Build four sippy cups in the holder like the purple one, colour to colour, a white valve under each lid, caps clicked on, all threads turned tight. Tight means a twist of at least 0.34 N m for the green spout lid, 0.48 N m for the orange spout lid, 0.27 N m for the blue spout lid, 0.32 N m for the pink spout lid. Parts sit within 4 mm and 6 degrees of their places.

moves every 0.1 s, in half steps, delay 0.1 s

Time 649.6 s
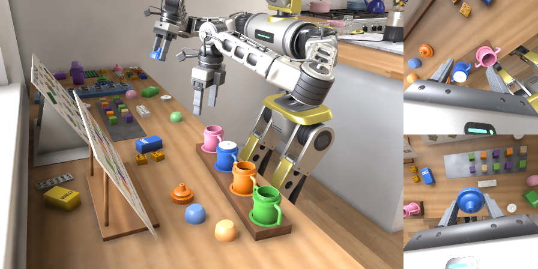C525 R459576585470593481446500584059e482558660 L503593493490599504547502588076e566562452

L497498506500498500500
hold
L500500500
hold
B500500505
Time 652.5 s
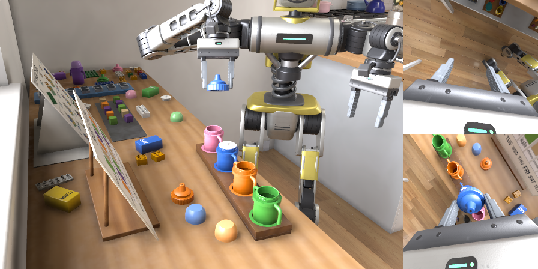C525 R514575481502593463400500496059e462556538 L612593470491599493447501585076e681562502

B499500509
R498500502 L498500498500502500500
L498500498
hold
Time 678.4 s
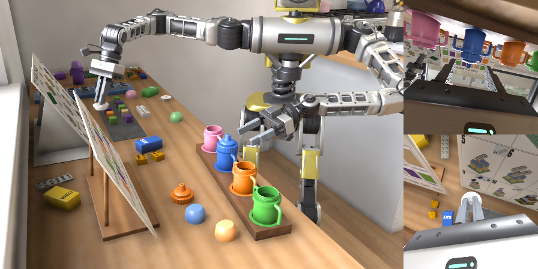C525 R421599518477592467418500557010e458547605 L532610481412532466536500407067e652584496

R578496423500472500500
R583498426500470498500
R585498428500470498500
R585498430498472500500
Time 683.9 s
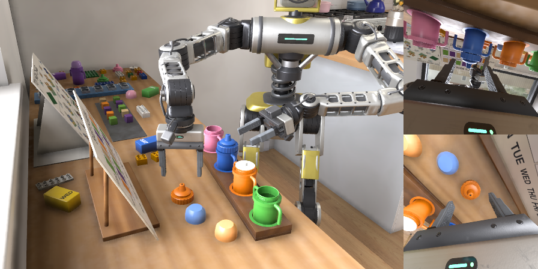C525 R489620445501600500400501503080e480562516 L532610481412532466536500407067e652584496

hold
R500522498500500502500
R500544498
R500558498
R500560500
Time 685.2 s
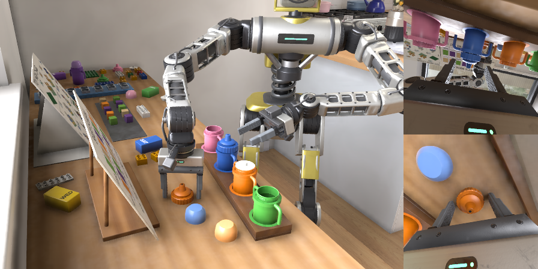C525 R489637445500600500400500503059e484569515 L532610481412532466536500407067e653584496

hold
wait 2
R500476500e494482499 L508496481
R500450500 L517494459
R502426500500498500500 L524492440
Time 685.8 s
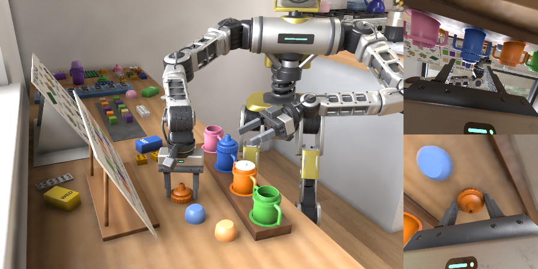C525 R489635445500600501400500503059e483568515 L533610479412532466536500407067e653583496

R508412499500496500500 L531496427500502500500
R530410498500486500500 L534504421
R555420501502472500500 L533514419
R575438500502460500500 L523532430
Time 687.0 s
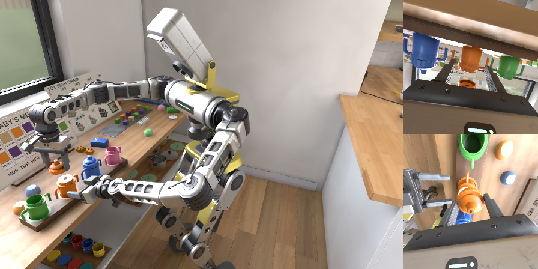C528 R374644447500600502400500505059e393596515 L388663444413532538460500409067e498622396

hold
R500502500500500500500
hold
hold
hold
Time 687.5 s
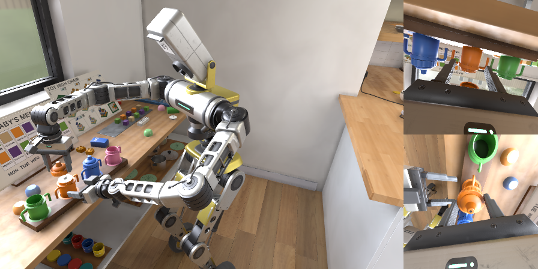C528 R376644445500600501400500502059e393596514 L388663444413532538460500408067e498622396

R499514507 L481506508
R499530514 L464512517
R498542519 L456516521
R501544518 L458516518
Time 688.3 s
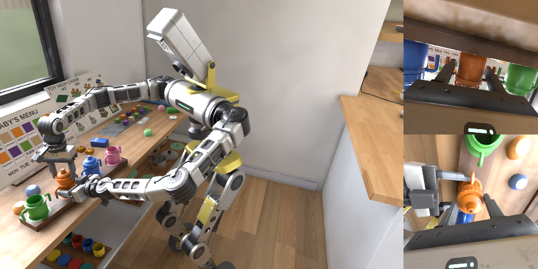C528 R376656450500600501400500502059e392602519 L375667450414532538459500409067e487625406

R499512502e500498500
hold
hold
hold
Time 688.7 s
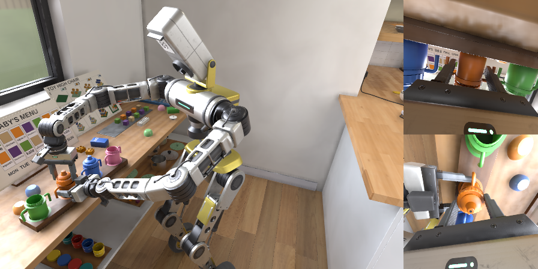C528 R376657450500600501400500502059e392602519 L375667450413532538460500408067e486625407

L500500500498500499460
L500500500498500499460
L499500502500500500460
L499500502500500500490
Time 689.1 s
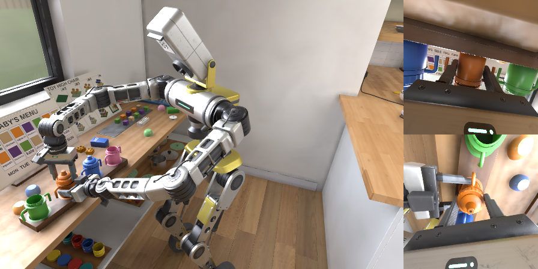C528 R376657450500600501400500502059e392602519 L375668450413533538460500408057e486624407

L499500502500500500490
L499500502500500500490
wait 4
R500504500500544500500
R500504500500588500500
R500504500500602503500
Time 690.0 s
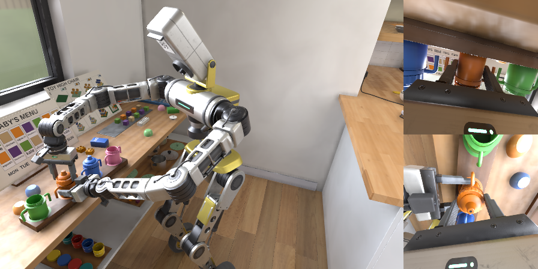C528 R376657450500600501401500514059e392602519 L375668450413533538460500408057e486624407

R500504500500604503500e500498497
R498504499499606502500
R497504500499600502500
R499504502500576503500
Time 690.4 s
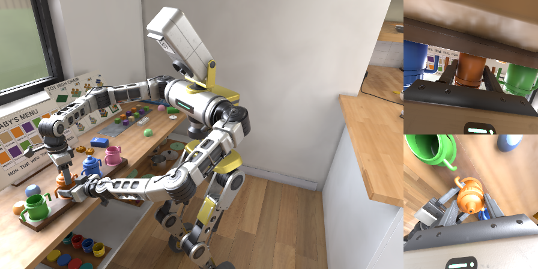C528 R376658450500600501440499580059e392602519 L375668450413533538460500408057e486625407

R500504500502550501500
R500504500502538501500
R500504500502536501500
R499504502502536501500
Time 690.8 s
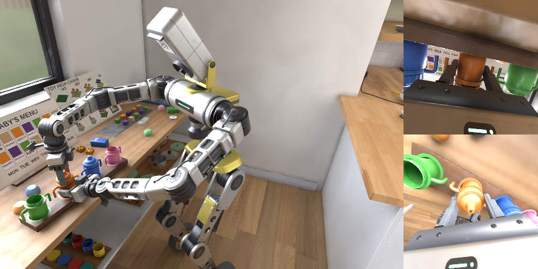C528 R376658450500600501480499598059e392604519 L375668450413533538460500408057e486625407

R499504502502540501500
R499504502500564503500e499496502
R500504500500590503500
R500504500502602501500
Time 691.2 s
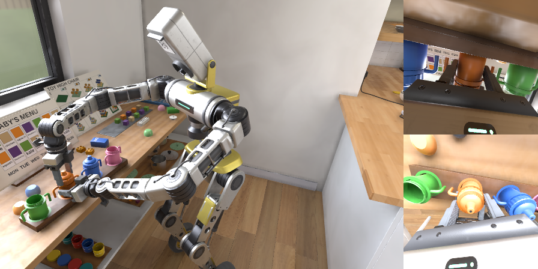C528 R376658450500600500515500599059e392604520 L375668450413533538460500408057e486625407

R500504500502600501500
R499504502502576501500
R499504502502550501500
R499504502502538501500
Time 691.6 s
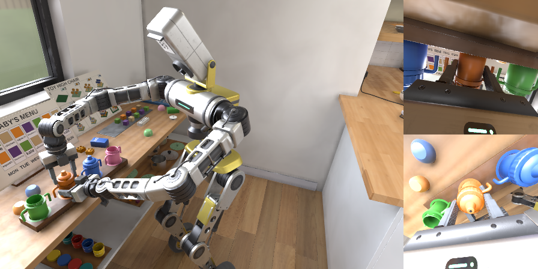C528 R376658450500600501577499564059e392605519 L375668450413533538460500408057e486624407

R500504500502536501500
R500504500502536501500
R500504500502536501500e500494500
R499504502502540501500
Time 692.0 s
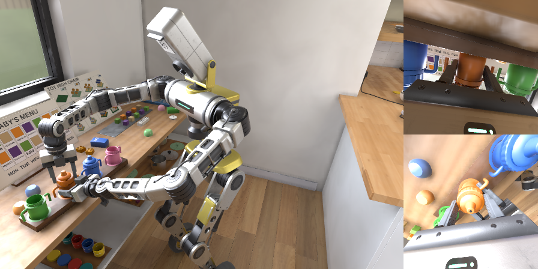C528 R376658450500600501591500541059e392605519 L375668450413533538460500408057e486625407

R499504502502542501500
R499504502502534501500
R500504500502520501512
R500504500502510501500
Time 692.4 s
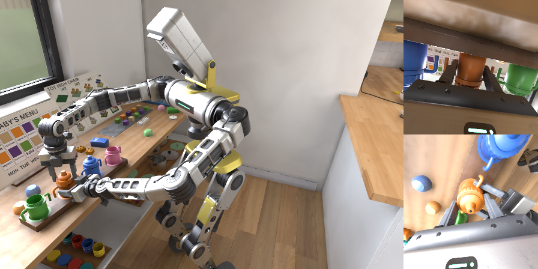C528 R376658450500600501599500516059e392605519 L375668450413533538460500408057e486625407

hold
hold
hold
hold
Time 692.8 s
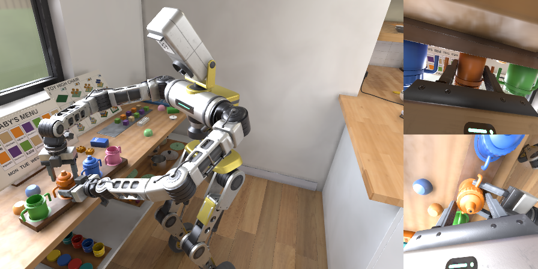C528 R376658450500600501599500514071e392605519 L375668450413533538460500408057e486624407

R499498502500494500500
R499498502500456500500
R500498500500418500500
R500500500500402500500
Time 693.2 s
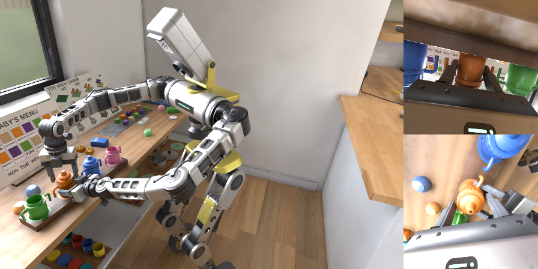C528 R376658450500600501596500528071e392605519 L375668450413533538460500408057e486624407

R500500500501398498500e500494503
R500500500501398498500
R500500500500398497500
R500500500500398497500e499492502
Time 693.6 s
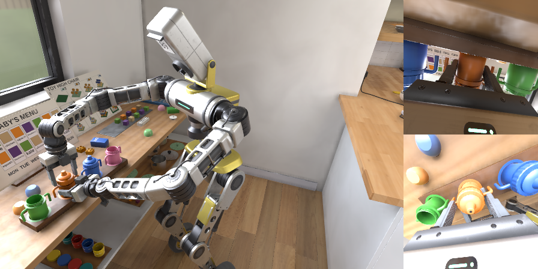C528 R376658450499600501550499586071e392604519 L375668450413533538460500408057e486624407

R500500500500398500500
R500500500500398500500
R500500500501398498500
R500500500501398498500
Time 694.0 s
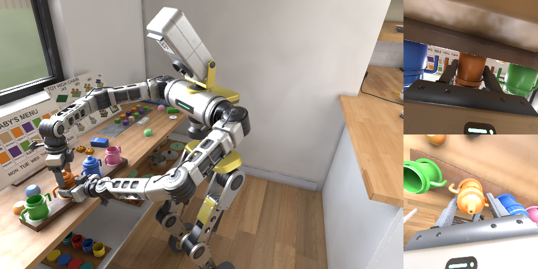C528 R376658450500600501475499597071e392604519 L375668450413533538460500408057e486624407

R500500500500398500500e499494502
R500500500500398500500
R500500500501398498500
R501500498501398498500
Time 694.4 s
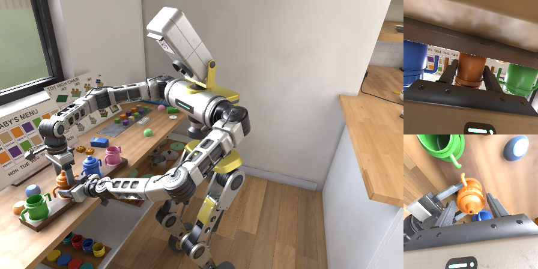C528 R376658450499600501410499543071e392603519 L375668450413533538460500408057e486624407

R500500500501398498500e500494500
R500500500501396498500
R500500500498398499500
R500500500498398499500e498492503
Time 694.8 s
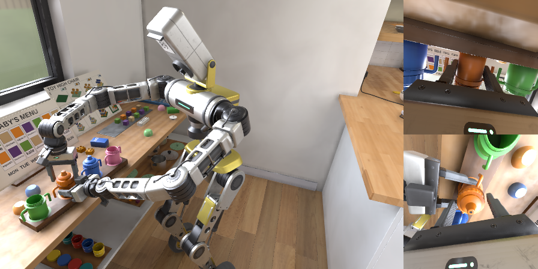C528 R376658449500600501406500466071e392602519 L375668450413533538460500408057e486624407

R499500502501398498500
R500498500501398498500
R501500498500398500500
R500502500500398500500
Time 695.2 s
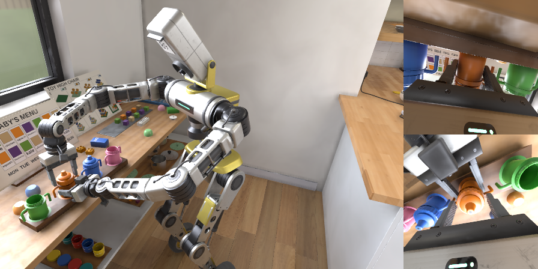C528 R376658449500600501448501415071e392601519 L375668450413533538460500408057e486624407

R500500503501398498500
R502500501501398498500e500494500
R500500500500398500500
R500500500498398499500
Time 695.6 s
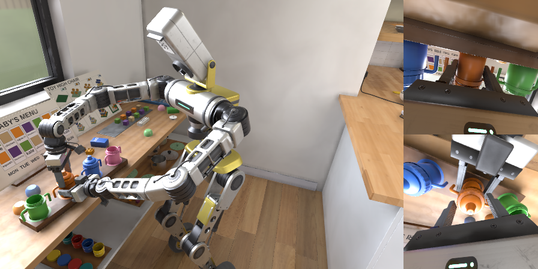C528 R376658450500600501532501405071e392601519 L375668450413533538460500408057e486624407

R499500502500402497500
R500500500501422498500e500492500
R500500500500444500500
R500500500500466500500
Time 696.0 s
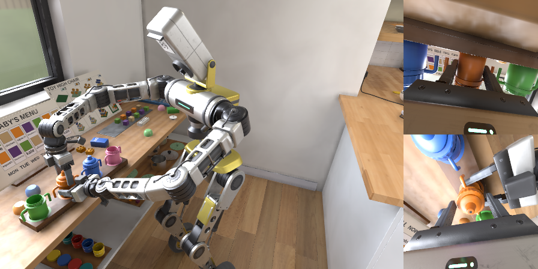C528 R376658450500600501580501441071e392600519 L375668450413533538460500408057e486624407

R500500500500482500500
R501500498500492500500
hold
hold
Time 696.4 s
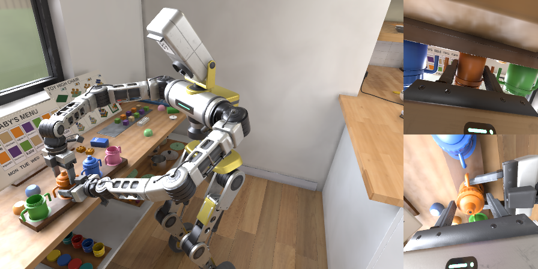C528 R376658450500600501590501456071e392600519 L375668450413533538460500408057e486625406

R499500502500500500481
hold
R500500500
hold
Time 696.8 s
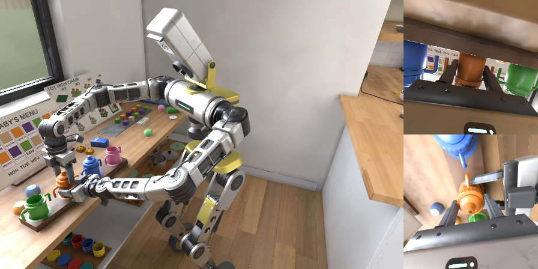C528 R376658450500600501590501456058e392600519 L375668450413533538460500408057e486625406

hold
R500500500500500500493
R500500500500500500504
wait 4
R500500500500544500500
R500500500499588502500
R500500500499602502500
R500500500499602502500e500500500
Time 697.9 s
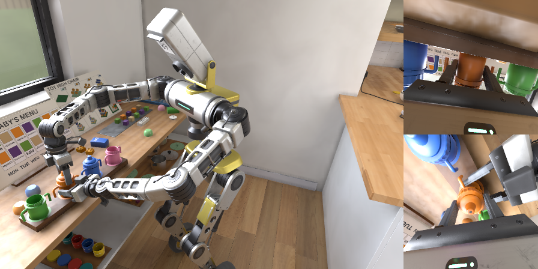C528 R376658450500600501564501423058e392601519 L375668450413533538460499408057e486625406

R498500499500604503500
R498500499500604503500
R500502500500604503500e500502500
R500500500500604503500
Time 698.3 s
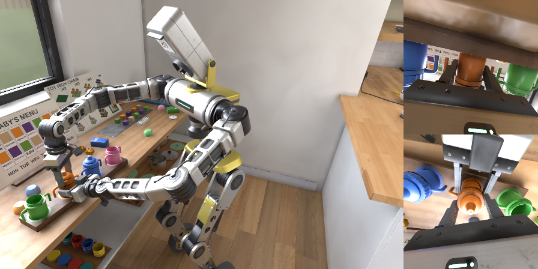C528 R376658450500600501481501402058e392602519 L375668450413532538460500408057e486625407

R500500500500602503500
R500500500500602503500e500498500
R500500500499604502500
R500500500500604500500
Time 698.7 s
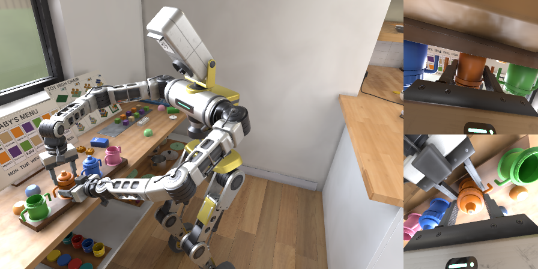C528 R376658449500600501423500436058e392602519 L375668450413532538460500408057e487625407

R500500500502604501500
R500500500502602501500e501500498
R499500502499602502500
R499502502499604502500
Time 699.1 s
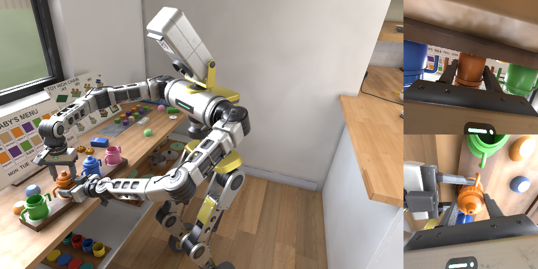C528 R376659449500600501402500519058e392603519 L375667450413532538460500408057e486625407

R499502502502604501500e501502498
R500502500502604501500
R500502500500604503500
R499502502500604503500e500502500
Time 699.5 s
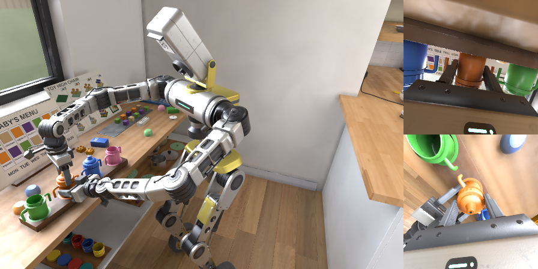C528 R376659449500600501436500577058e392603519 L375668450413532538460500408057e486625407

R499504502502602501500
R499504502502602501500
R500504500502604501500e501502498
R502504501502600501500
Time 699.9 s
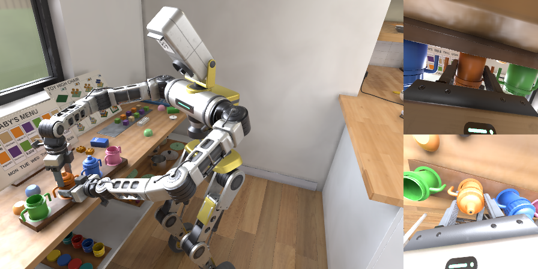C528 R376659449500600500509500600058e392604520 L375668450413532538460500408057e486625407

R502504501502584501500
R502504501502564501500
R502504501502548501500
R500504500503542500500
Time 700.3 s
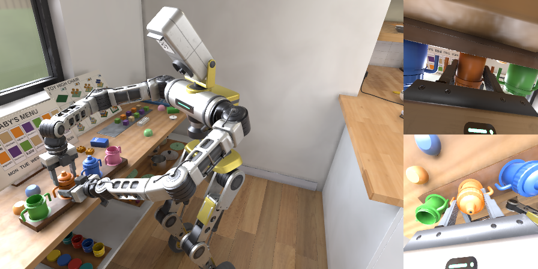C528 R376659450499600500563500577058e392605520 L375667450414533539458500409057e486624407

R500504500501538498500
R500504500501532498500
R500504500500524500500
hold
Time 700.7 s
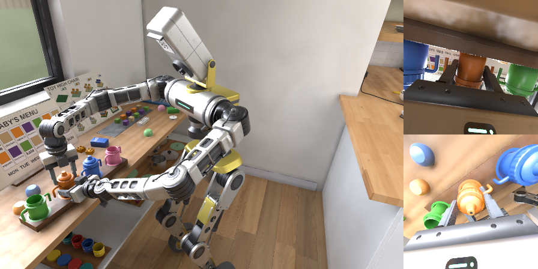C528 R375659450499600501575500566058e392606520 L375667450415533541457500410057e486623407

hold
hold
hold
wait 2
L500500500500500500500
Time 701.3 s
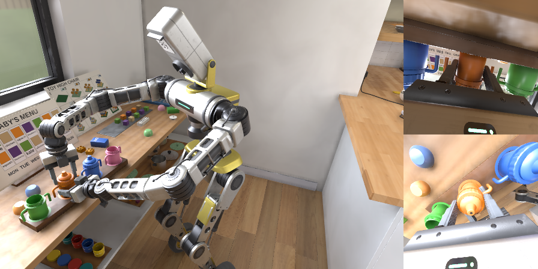C528 R376659450499600501576500565058e392606520 L375667450415533540457500410057e486623407

hold
hold
hold
L500500500500500500500
hold
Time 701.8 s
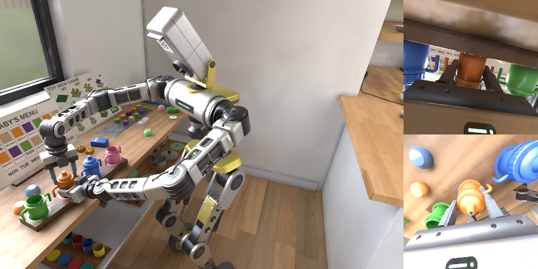C528 R376659450499600501577500564058e392606520 L375667450415533542455500410057e485623407

hold
hold
L500500500500496500510
L500500500500492500500
L500500500500488500500
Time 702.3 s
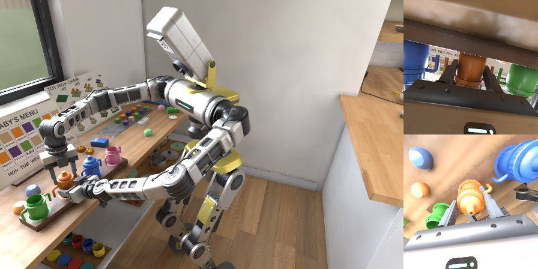C528 R376659450499600501578500563058e392606519 L375667450415533542455500410067e485623407

hold
hold
L498502499
hold
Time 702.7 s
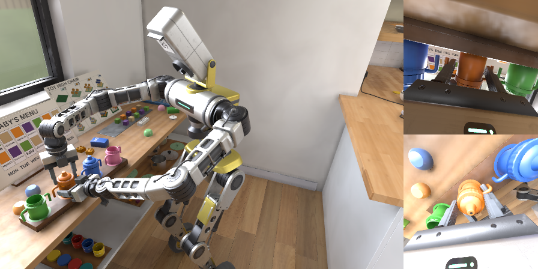C528 R376659450500600501579500562058e392606519 L375667450414533538460500409067e486624407

hold
R501504498500496500500
R501502498500488500500
R501500498500478500500
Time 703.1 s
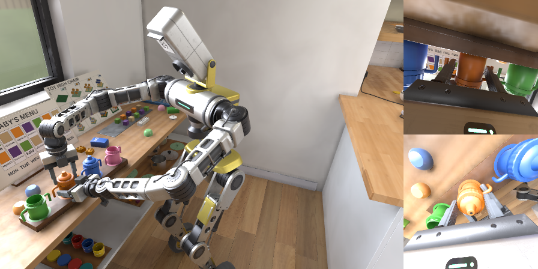C528 R376659450500600501578500562058e392606519 L375668450413533538460500408067e486624407

R500500500500478500500
R500500500500482500500
hold
R500500500500496500516
